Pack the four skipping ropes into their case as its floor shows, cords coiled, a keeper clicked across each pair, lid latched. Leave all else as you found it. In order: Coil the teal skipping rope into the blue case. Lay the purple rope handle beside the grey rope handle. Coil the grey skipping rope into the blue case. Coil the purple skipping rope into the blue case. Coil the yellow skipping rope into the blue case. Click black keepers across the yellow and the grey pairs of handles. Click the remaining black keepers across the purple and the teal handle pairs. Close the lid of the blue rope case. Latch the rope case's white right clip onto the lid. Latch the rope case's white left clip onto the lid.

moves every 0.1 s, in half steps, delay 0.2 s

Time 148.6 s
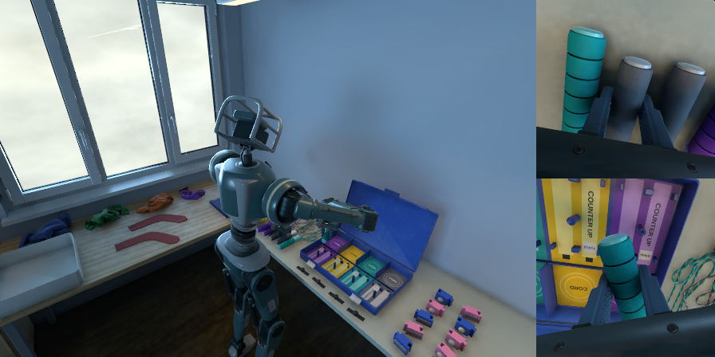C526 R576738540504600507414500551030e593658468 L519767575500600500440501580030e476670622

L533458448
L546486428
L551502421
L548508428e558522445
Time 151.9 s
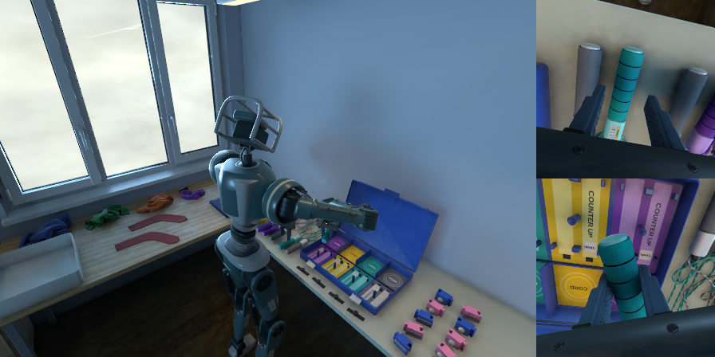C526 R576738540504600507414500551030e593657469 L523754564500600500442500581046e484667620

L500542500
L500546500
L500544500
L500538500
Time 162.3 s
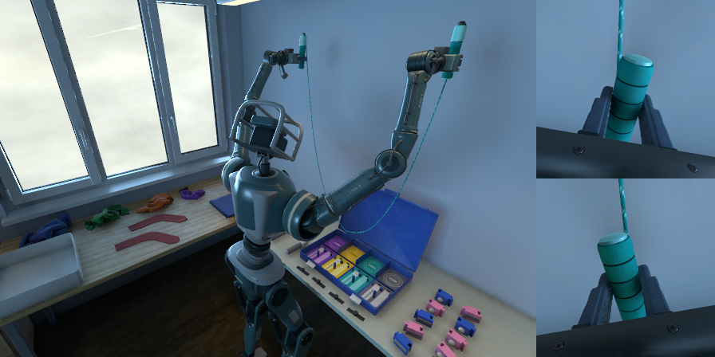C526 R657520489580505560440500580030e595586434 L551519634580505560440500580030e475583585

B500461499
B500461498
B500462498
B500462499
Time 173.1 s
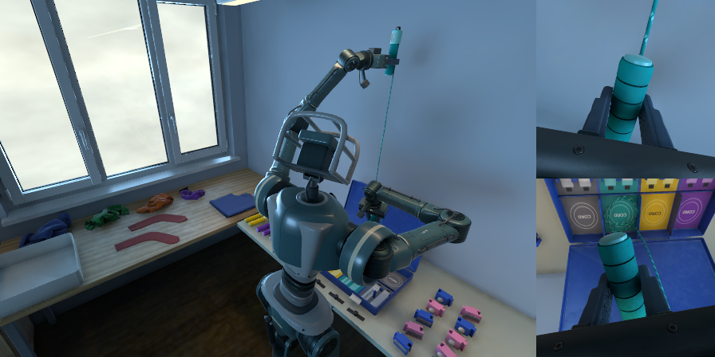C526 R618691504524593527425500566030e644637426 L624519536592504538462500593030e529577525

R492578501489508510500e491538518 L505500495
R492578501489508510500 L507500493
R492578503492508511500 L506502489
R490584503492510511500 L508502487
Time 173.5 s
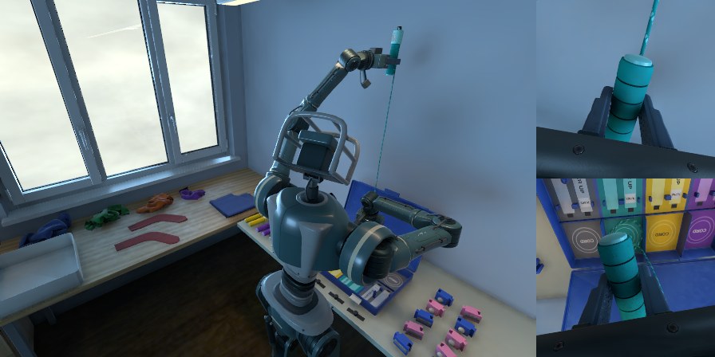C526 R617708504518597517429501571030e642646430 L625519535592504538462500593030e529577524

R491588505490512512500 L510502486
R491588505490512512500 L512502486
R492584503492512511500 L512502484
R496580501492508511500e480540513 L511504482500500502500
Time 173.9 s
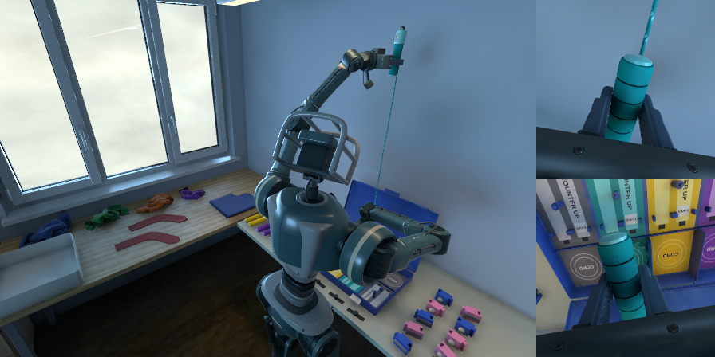C526 R615727505510599508435500576030e638657433 L627520532592504538462500592030e531577523

R500574498491506509500e481532509 L513504480
R498568490493504509500 L513502480
R497566480495500509500 L513502482
R493556471497500507500 L513502482
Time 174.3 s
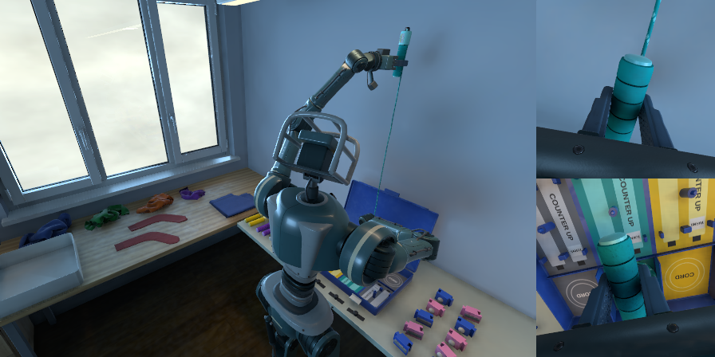C526 R614744504503600502439501580030e634666436 L630521528592505538462500592030e533576520

R491546465498500502500 L511502482
R480530461 L511502482
R469518458 L510502484
R461510457e509504480 L510502486
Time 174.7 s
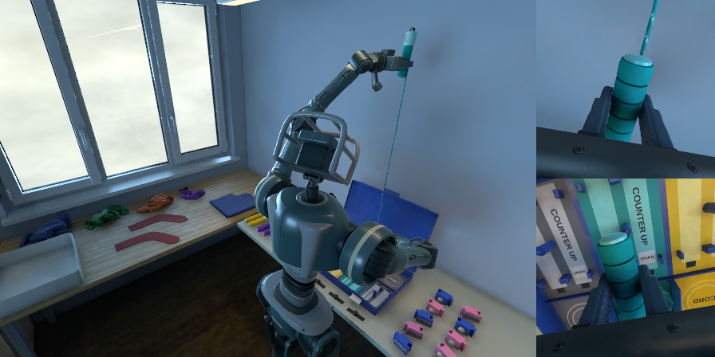C526 R611754497500600500439500579030e634672431 L633521524592505538462500592030e535576518

R457508454e509502480 L510502486
R459504460 L508502489
R467504467 L505502491
R481502483
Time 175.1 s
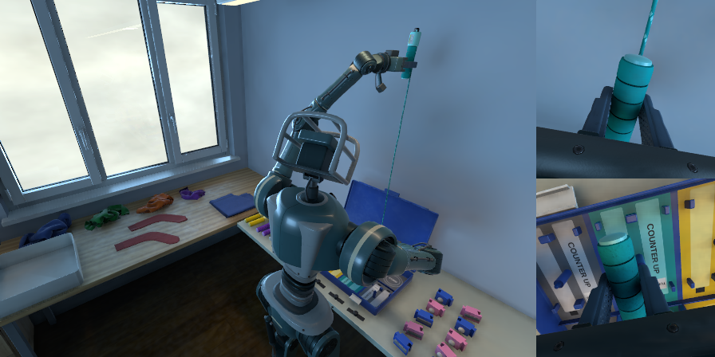C526 R603756487500600500439500579030e635673427 L635522521592505538462500592030e537576516

R493500495 L500500500
L500500500500500502500
R500500500
hold
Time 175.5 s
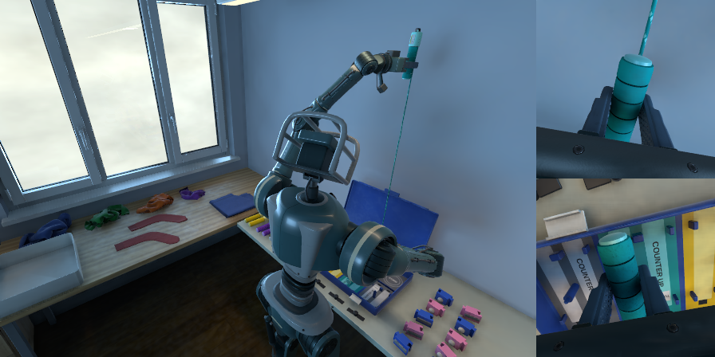C526 R600756485500600500439500579030e635674426 L635522521592506538462499592030e537576516

L500498500
hold
R500500502
hold
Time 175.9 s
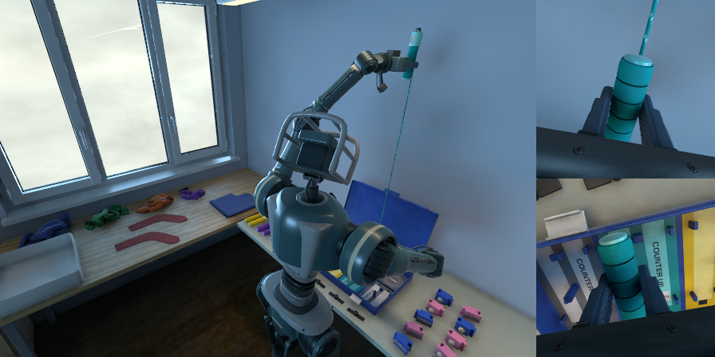C526 R600756485500600500439500579030e635674426 L635522521592506538462499592030e537575515

R500500502
hold
hold
hold
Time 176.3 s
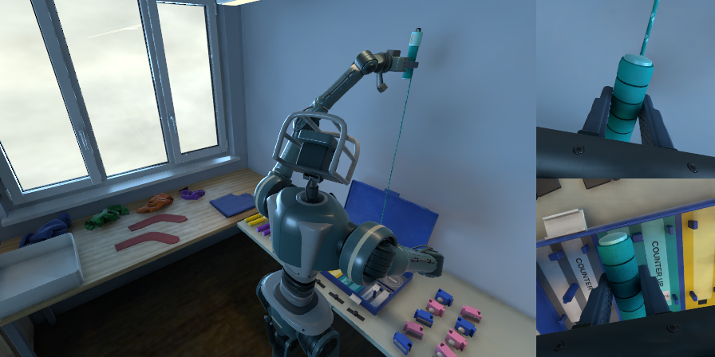C526 R600757485500600500439500579030e635674426 L635522521592506538462499592030e537575515

hold
hold
R504516499 L502512498498500500500
R506532501 L502528498496498503500
R506536501 L498540498495498507500
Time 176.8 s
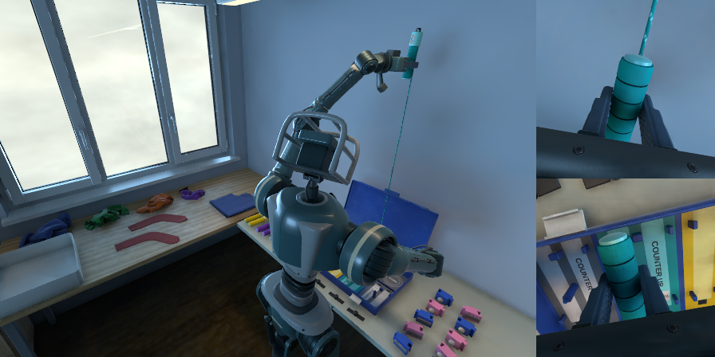C526 R600757485500600500439500579030e635674426 L635522521592506538462499592030e537576516

R504534501 L493548497495500509500e480504527
R500530502 L491554495496502511500
R498530500 L489556496496500511500
R500528500 L489560494496500511500
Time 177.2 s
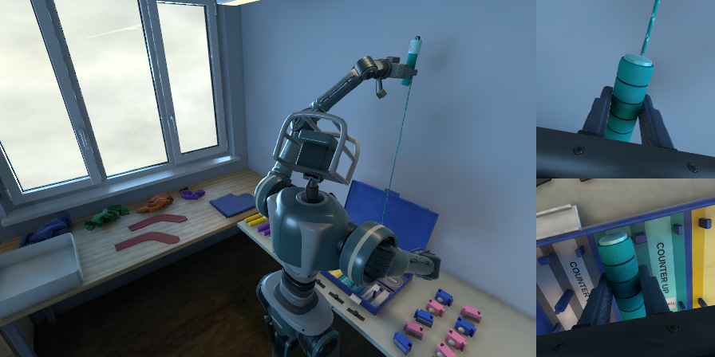C526 R602765486500600500439500579030e633678426 L635531520592512538461501592030e533577522

R502524500500500500510 L491558495496500511500
R500516500500500500509 L491558495496500511500
L491554495496500511500
L491554495496500511500e485508519
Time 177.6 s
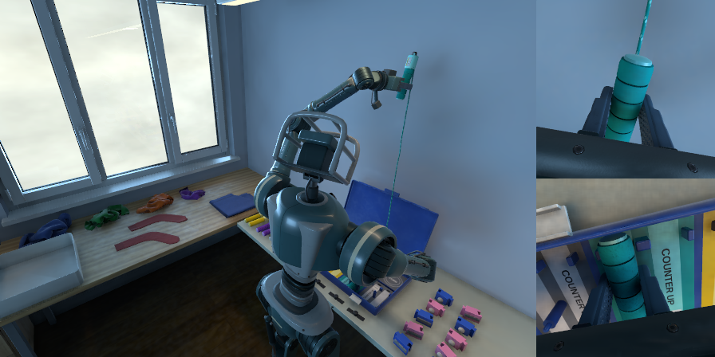C526 R601770486500600500439500579035e631681426 L633544519590520538461501592030e531580528

L491556495496500511500
L491556495496500511500
R500496500 L491556497496500511500
R500480500e510484500 L491558495496500511500
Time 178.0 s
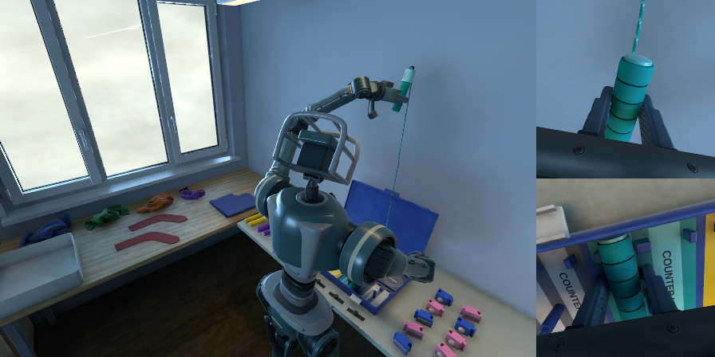C526 R601771486500600500439500579039e631681427 L630556518589528537461500592030e528582533

R500458500e518474499 L489558496496500511500
R502436498e525466492 L491556495496502511500
R504424489e530462485 L491556495496500511500
R513438468e533464467 L491558495496500511500
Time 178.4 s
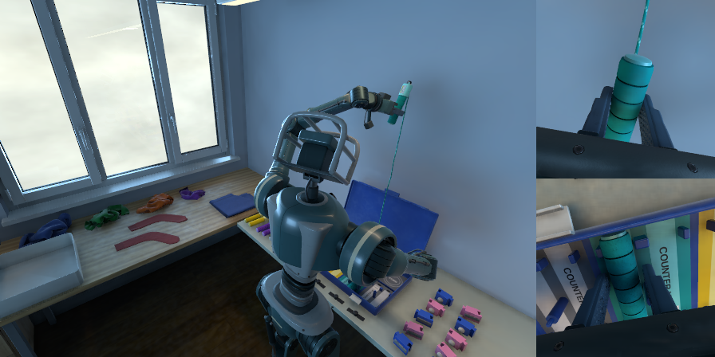C526 R601764486500600500439500579039e634676426 L628569517586536536461500592030e527585537

R525466441500500500503e534474444 L491558495496500511500
R531482426e534480430 L491558497496500511500
R531488422e529480427 L491558495496500511500
R531490422 L491558495496500511500
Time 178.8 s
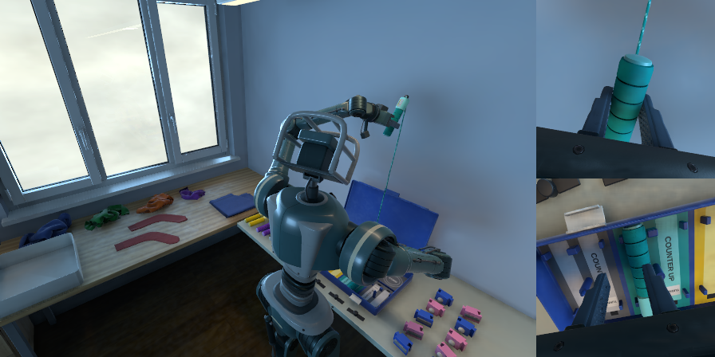C526 R605753477500600500439500579042e642670415 L626581517583544535461500592030e526588540

R533490424498500500503 L491556497496500511500
R533490424 L491558497496500513500e497510509
R531490426 L491558495496500513500
R525492441 L491558495496500511500
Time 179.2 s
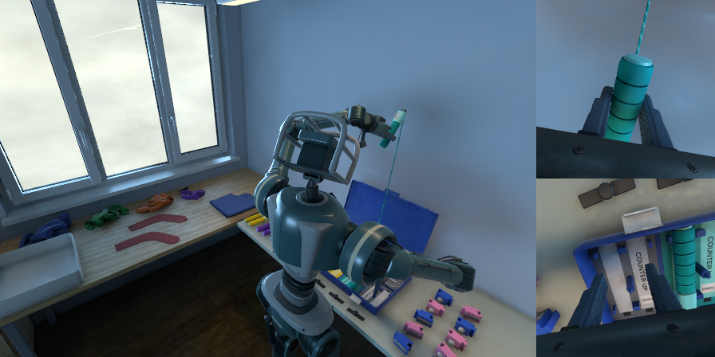C526 R612750460500600500439500579045e646665398 L625594516579551533461500592030e525590543

R518494457 L491558497494500511500
R509496476 L491560497494500511500
L491560497496500513500
L491560495496500513500e503512508
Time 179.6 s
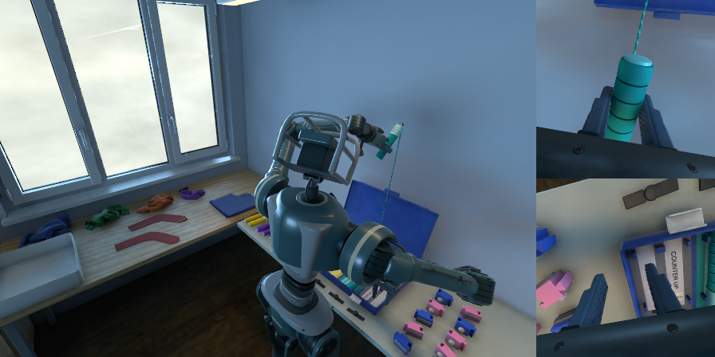C526 R617748448500600500439500579045e647662387 L623607515574559531461501592030e526594545

L491560495496500511500e501510508
L493562497496500511500e503514510
L493562497496500511500
L493562497496500511500
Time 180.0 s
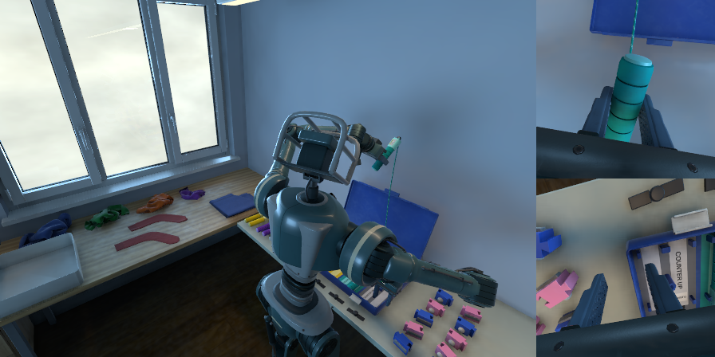C526 R617748448500600500439500579045e647662387 L621620514569566529461500592030e527597547

L493562497496500511500
L493562497496500511500
L493564497496500513500
L493564497494500511500e509518507
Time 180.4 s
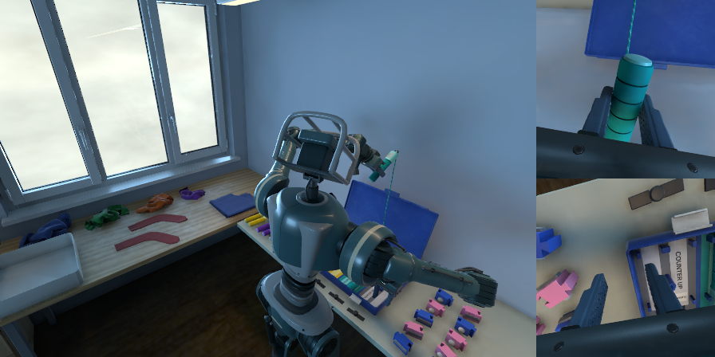C526 R617748448500600500439500579045e647662388 L620634514563573527461500592030e529601549

L493566497494500511500e507518507
L491568497496500511500e511522506
L493568497496500513500e513524506
L493570497496500513500e515524506
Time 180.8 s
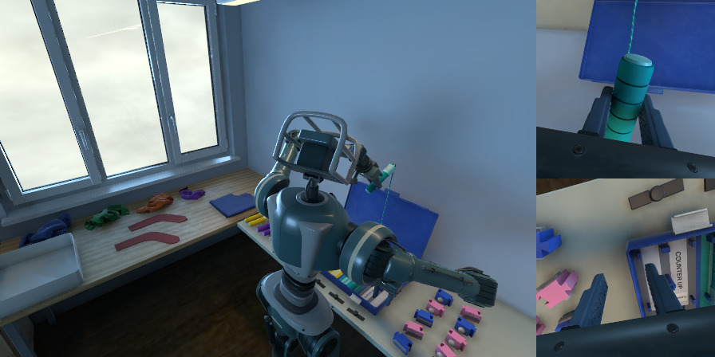C526 R617748448500600500439500579045e647662388 L618648513556579524461500592030e531606551

L493570497496500513500e517526505
L493572495494498513500e519528503
L495572495494496513500e520528501
L495574493494496513500e522530501
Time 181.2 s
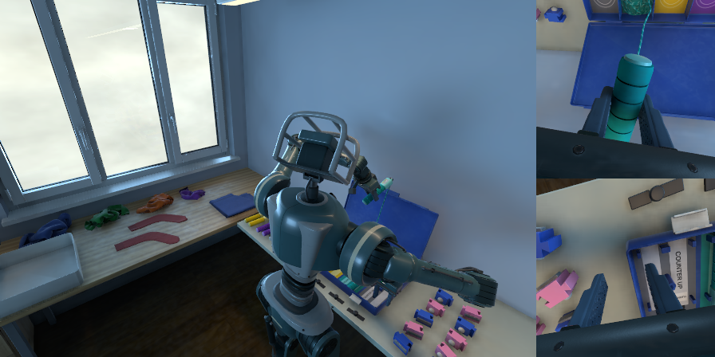C526 R617748448500600500439500579045e647662388 L617663512548585521461500592030e535612552

L495576493494496513500e522530501
L495578493494494513500
L497576494494494513500
L497576494494494513500
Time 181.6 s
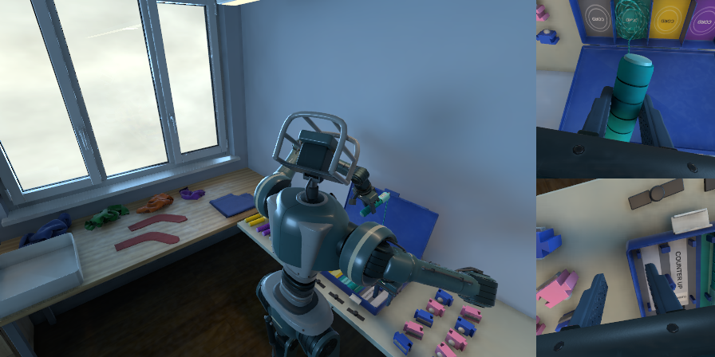C526 R617748448500600500439500579045e647662387 L616682511538591518457500590030e540618551

L497578492494494513500
L497578492494492513500e525536492
L497578492492492513500e525538490
L498580490492492513500e523542490
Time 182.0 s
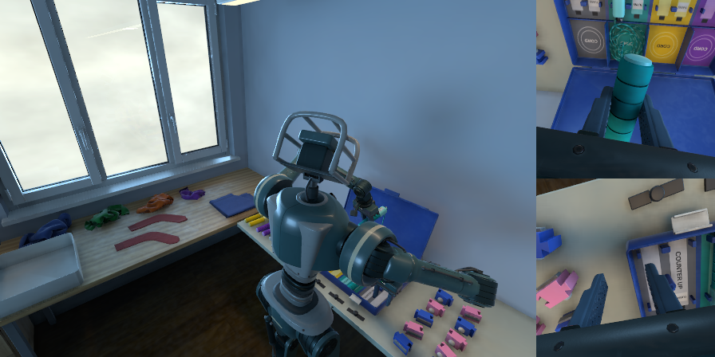C526 R617748448500600500439500579045e647662387 L615697510529595515453500588030e546627550

L498582490492492513500e526548486
L500586490492490513500e526550484
L500588490492488513500
L502588490492488511500
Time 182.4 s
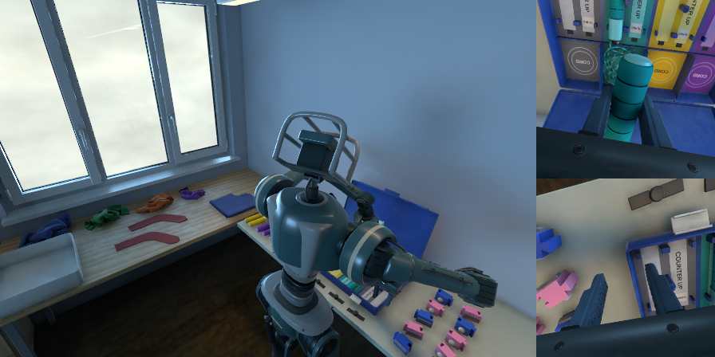C526 R617748448500600500439500579045e647662388 L615715508518598511448500585030e552637547

L503584491492490511500
L501580494494492511500
L497574494493494509500
L491570497493496509500e504540485
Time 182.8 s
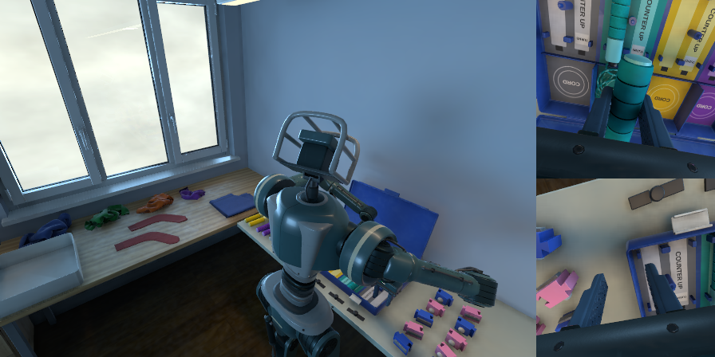C526 R617748448500600500439500579045e647662388 L616734506507600506441500581030e556650542

L484564498493498509500e502536488
L475556496495500505500e497530494
L468546491
L461532486500500500500
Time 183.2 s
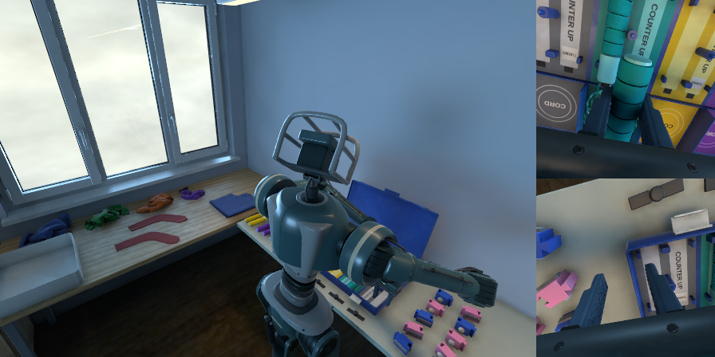C526 R617748448500600500439500579045e647662388 L613748505500600501439499579030e557659540

L454518479
L447510472
L445506470
L451504471
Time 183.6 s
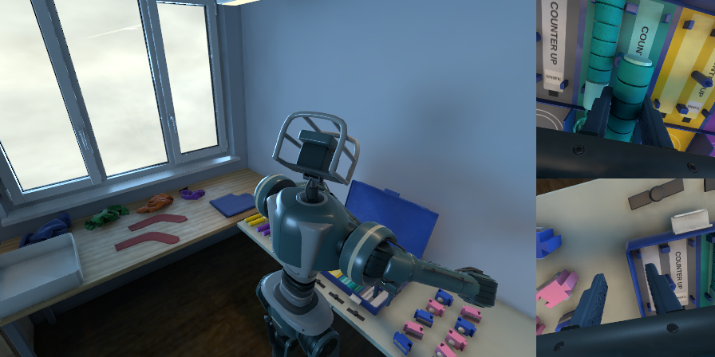C526 R617748448500600500439500579045e647662387 L604755501500600500439500579030e553661542

L460502476
L476502486
Le502494500
hold
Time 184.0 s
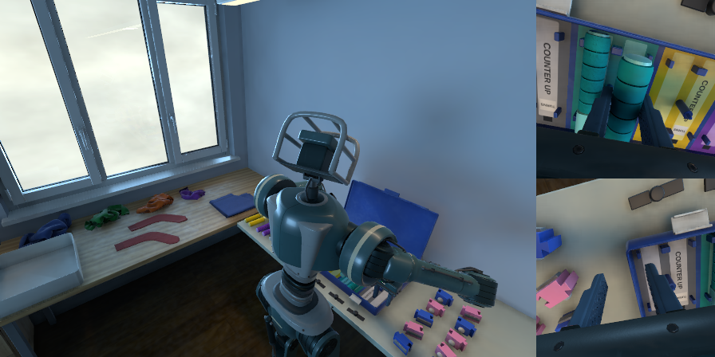C526 R617748448500600500439500579045e647662387 L595756495500600500439500579030e551662543

hold
hold
hold
L504514501500502500500
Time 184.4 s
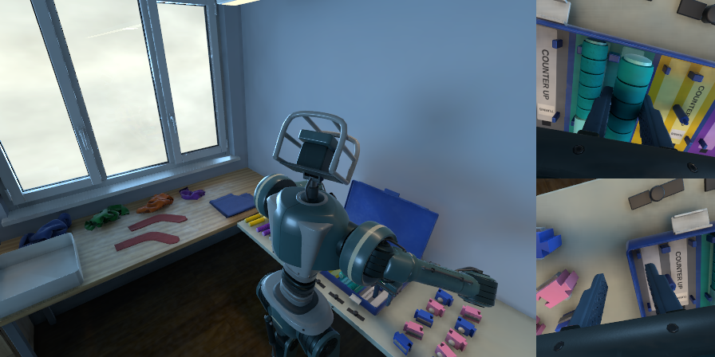C526 R617748448500600500439500579045e647662388 L594756495500600500439500579030e552661543

L505530503
L502536502
L502532500
L502530500
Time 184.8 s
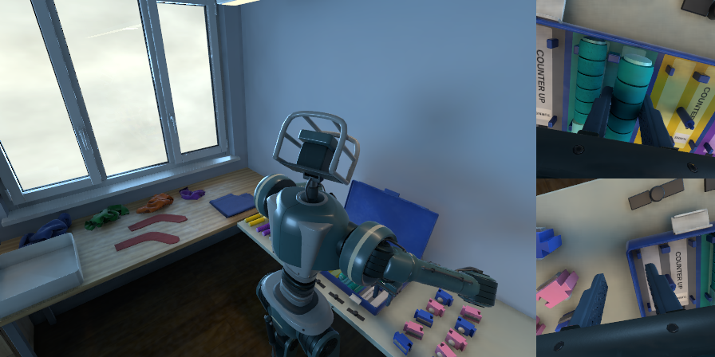C526 R617748448500600500439500579045e647662388 L595762496500600500439500579030e552664541

L500530500
L500528498
L500524500500500500510
L500514498498502500509
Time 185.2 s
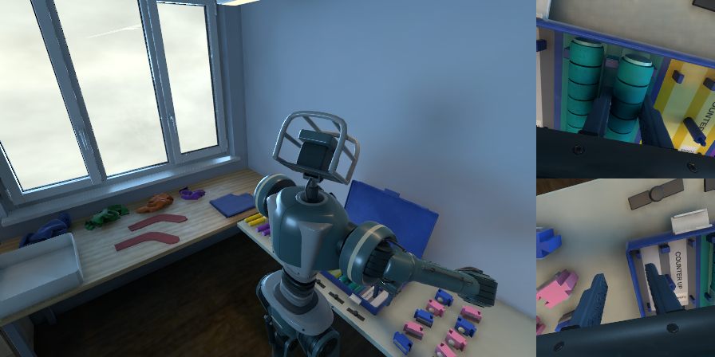C526 R617748448500600500439500579045e647662388 L595767496500600500439500579030e552669539

hold
L500500502500500500500
hold
hold
L500496500
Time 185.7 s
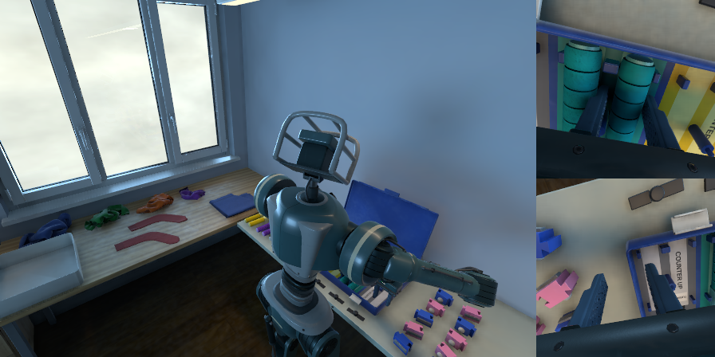C526 R617748448500600500439500579045e647662388 L595769496500600500440500580039e552670539

L500478500
L500454500e502468516
L496430503e498450527
L483422509500500502503e487446534
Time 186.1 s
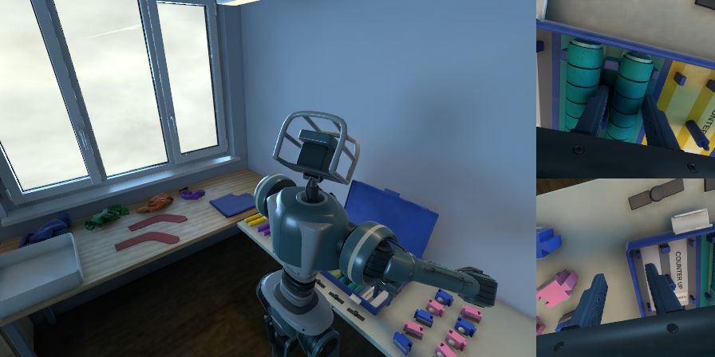C526 R617748448500600500439500579045e647662388 L595762496500600500440500580039e552667541

L446446531e459456549
R502500498 L407480553500502500503e428470560
R506500487 L386498564500504500500e406478563
R510500472 L383502567e391486557
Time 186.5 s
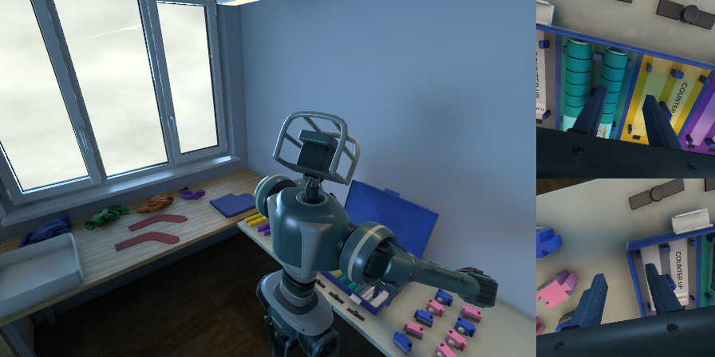C526 R617748448500600500439500579045e647662387 L584753502500600500440500580043e543657551

R517502455 L388502564498502502500e372502548
R524502446 L397502556e372506534
R521500450 L418502545500502500500e396504518
R513500466502500500500 L448500528502502500503e426506507
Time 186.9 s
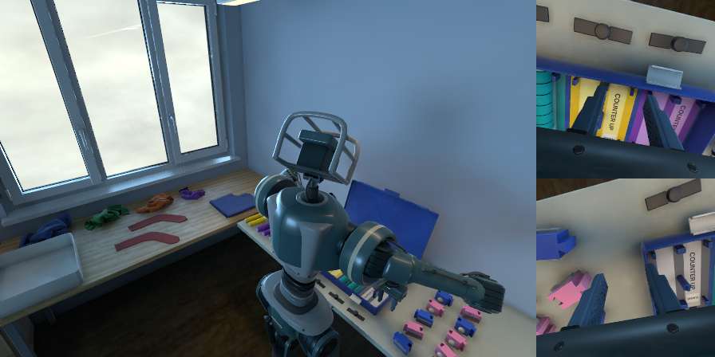C526 R621749439500600500439500579045e646660378 L560753516499600499441500581043e517656561

R507502483 L476500514
L493502505
hold
hold
